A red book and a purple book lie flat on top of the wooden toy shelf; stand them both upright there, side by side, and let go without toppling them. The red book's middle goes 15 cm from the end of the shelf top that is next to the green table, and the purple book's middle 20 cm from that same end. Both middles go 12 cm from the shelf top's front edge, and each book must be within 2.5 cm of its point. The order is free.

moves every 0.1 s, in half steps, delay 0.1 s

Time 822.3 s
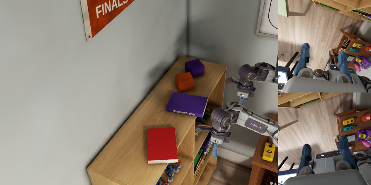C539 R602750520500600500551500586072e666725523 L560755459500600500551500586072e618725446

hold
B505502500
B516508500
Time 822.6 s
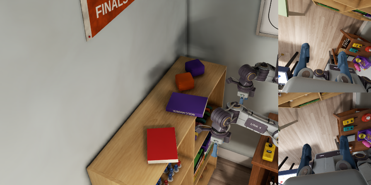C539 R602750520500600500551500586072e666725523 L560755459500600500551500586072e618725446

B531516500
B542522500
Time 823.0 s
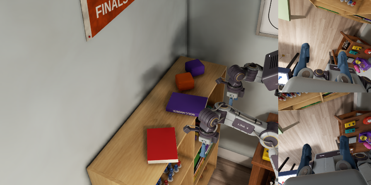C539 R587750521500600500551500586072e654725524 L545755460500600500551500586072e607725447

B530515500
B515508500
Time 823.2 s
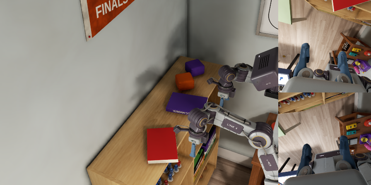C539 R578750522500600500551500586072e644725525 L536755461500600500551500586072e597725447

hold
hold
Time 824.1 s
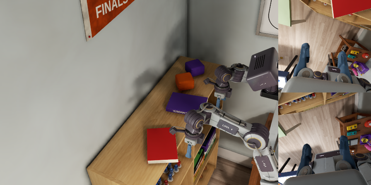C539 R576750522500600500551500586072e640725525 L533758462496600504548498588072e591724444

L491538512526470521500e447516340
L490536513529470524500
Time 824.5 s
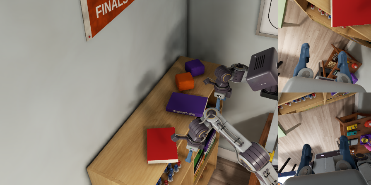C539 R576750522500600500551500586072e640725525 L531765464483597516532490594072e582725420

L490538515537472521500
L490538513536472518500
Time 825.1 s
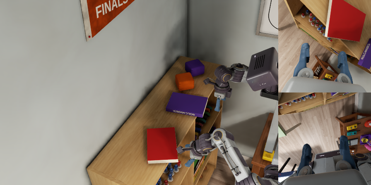C539 R576750522500600500551500586072e640725525 L528774467460584536512465593072e575738397

L494534510541478512500e473572453
L494530509541478512500e481568456
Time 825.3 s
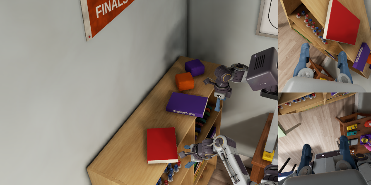C539 R576750522500600500551500586072e640725525 L528777468455580541508458590072e573743393

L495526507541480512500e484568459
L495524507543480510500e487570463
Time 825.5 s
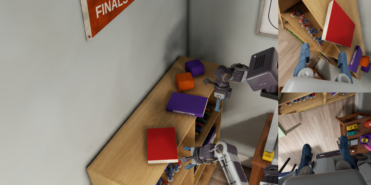C539 R576750522500600500551500586072e640725525 L527780469448571548502445584072e571749389

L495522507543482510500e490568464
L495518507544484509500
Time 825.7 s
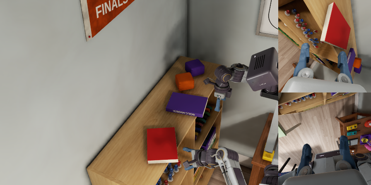C539 R576750522500600500551500586072e640725525 L527782469443563553500436577072e569754386

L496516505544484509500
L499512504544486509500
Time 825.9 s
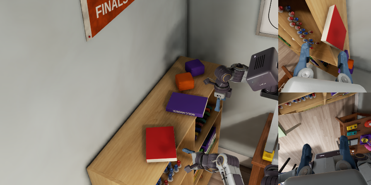C539 R576750522500600500551500586072e640725525 L526784470439555557498427568072e569760383

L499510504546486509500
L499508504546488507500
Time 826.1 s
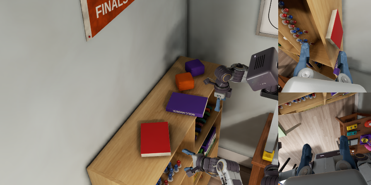C539 R576750522500600500551500586072e640725525 L526785470436548560497420560072e569764380

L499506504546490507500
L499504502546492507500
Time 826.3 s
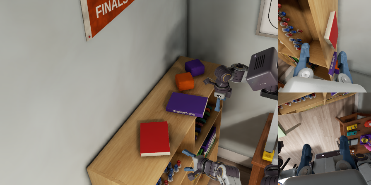C539 R576750522500600500551500586072e640725525 L526786471432536564496412546072e570769378

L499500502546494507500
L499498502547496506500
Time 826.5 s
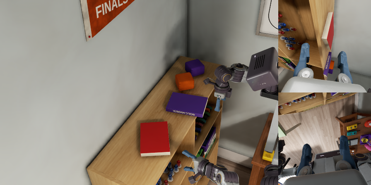C539 R576750522500600500551500586072e640725525 L526786471430526566497406534072e571775376

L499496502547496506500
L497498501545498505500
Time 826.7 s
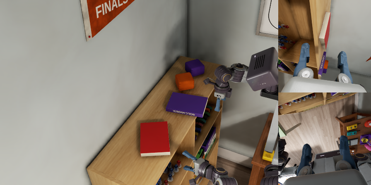C539 R576750522500600500551500586072e640725525 L526786471428516568498402521072e573780374

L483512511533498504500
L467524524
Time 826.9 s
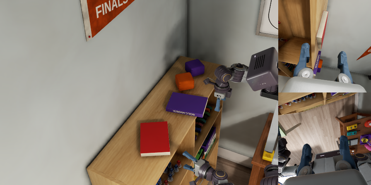C539 R576750522500600500551500586072e640725525 L526786472427507568498400508072e575783372

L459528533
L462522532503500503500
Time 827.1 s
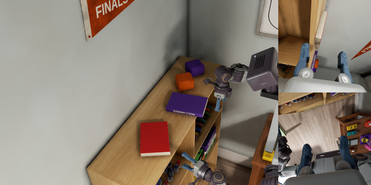C539 R576750522500600500551500586072e640725525 L524787472427502568499400502072e573782374

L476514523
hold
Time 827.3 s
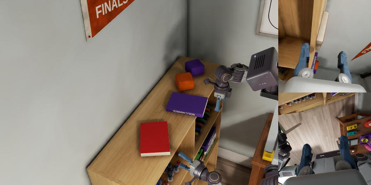C539 R575750522500600500551500586072e640725525 L520790476427501568499400500072e568779378

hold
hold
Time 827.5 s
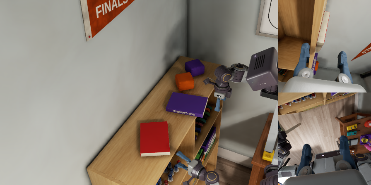C539 R575750522500600500551500586072e640725525 L518790477427500568500400500072e566778380

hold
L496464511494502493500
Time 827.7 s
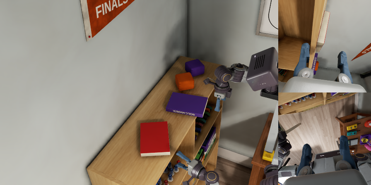C539 R576750522500600500551500586072e640725525 L519790477427500568500400500072e566777380

L492428520487502489500
L478402534483500483500
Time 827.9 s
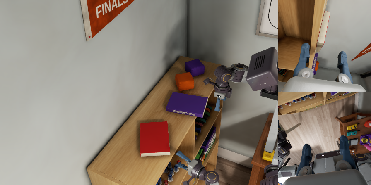C539 R576750522500600500551500586072e640725525 L519790478427501569499400500072e566777380

L467404545482496480500
L455422566480496479500
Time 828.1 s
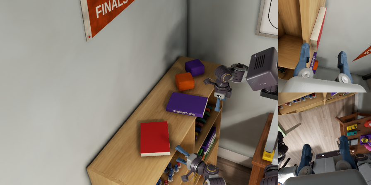C539 R576750522500600500551500586072e640725525 L517782481428506569496400505072e566771381

L448440583480496479500
L443462596480498479500
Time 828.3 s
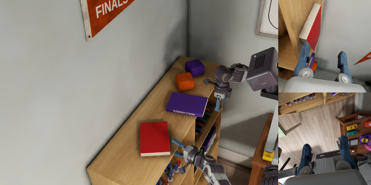C539 R575750522500600500551500586072e640725525 L514774485428514568490401510072e564760388

L439478601481500477500
L435498601481500477500
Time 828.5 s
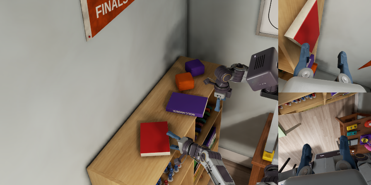C539 R575750522500600500551500586072e640725525 L510771491429520567486402514072e563751398

L431512600480500479500
L427528594478500479500
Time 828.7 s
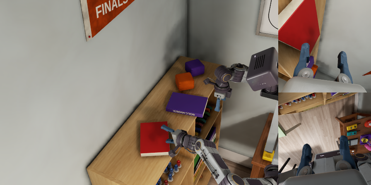C539 R575750522500600500551500586072e640725525 L504769501430530565478405521072e561746409

L429540582480500479500
L448546555485500483500
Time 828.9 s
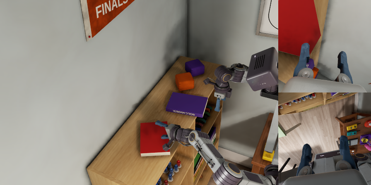C539 R576750522500600500551500586072e640725525 L498771510432538563472408526072e560745421

L473546530
L492540510
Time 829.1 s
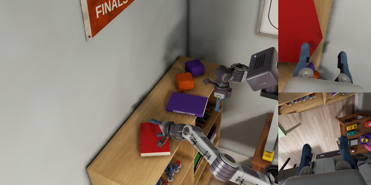C539 R575750522500600500551500586072e640725525 L492775515435546561466411531072e559746431

L499532502
L511520494
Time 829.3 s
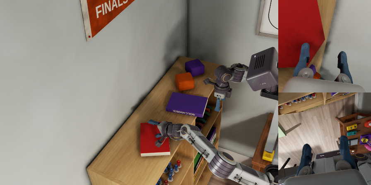C539 R576750522500600500551500586072e640725525 L491778517435547560465412532072e558747433

L523510485
L536506480
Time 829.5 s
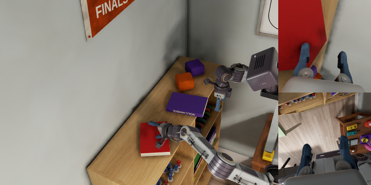C539 R575750522500600500551500586072e640725525 L492780517435547560466412532071e558748432

L541506477
L541506477
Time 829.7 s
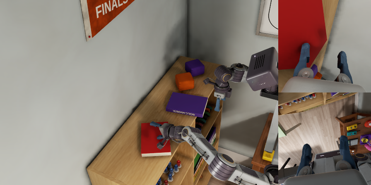C539 R575750522500600500551500586072e640725525 L494780515435547560466412532071e558747430

L541506477
L541506477
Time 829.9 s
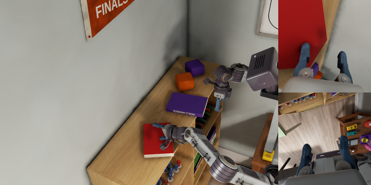C539 R575750522500600500551500586072e640725525 L497780513435546560466411532071e559746426

L542506476
L541506477
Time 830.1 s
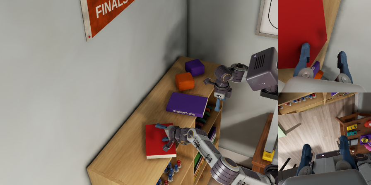C539 R575750522500600500551500586072e640725525 L501780511435546560466411532071e559745424

L539506477
L528506483
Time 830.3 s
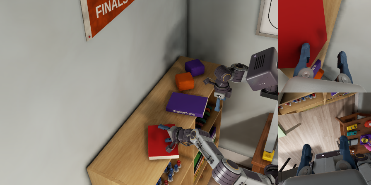C539 R575750522500600500551500586072e640725525 L504780509435546560466411532071e560744421

L516506491
hold
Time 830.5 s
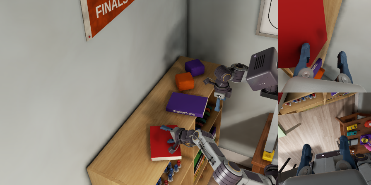C539 R575750522500600500551500586072e640725525 L507780508435546560466411532071e561744419

hold
L505488498
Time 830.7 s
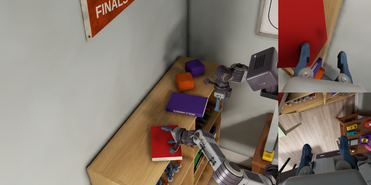C539 R575750522500600500551500586072e640725525 L507780507435546560466411532071e561744418

L510472491500502500500
L526464467504502506500
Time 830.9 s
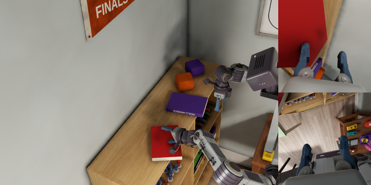C539 R575750522500600500551500586072e640725525 L507780507435547560466412532072e561744418

L543468440511500511500
L559480420513500516500
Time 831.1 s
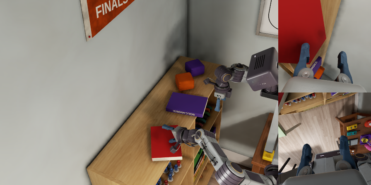C539 R576750522500600500551500586072e640725525 L509776506435546561467411531072e562743416

L567488412517500517500
L567494412518500520500
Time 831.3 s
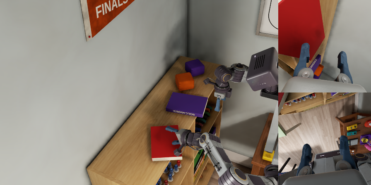C539 R576750522500600500551500586072e640725525 L513774499433541562470409528072e564743408

L566502414520500521500
L552508432517500517500
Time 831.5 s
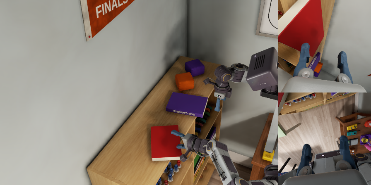C539 R576750522500600500551500586072e640725525 L519773492431534564476406523072e566746398

L538512453514500514500
L524514466511500511500
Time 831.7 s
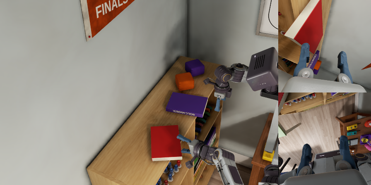C539 R576750522500600500551500586072e640725525 L524774485429526566481403518072e568752390

L519514473509500510500
L521516478509502510500e501568466
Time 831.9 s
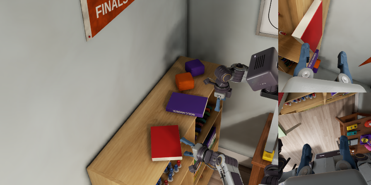C539 R576750522500600500551500586072e640725525 L526775482429521567484402515072e568756386

L521514480509502510500e493592469
L512510481e492584477
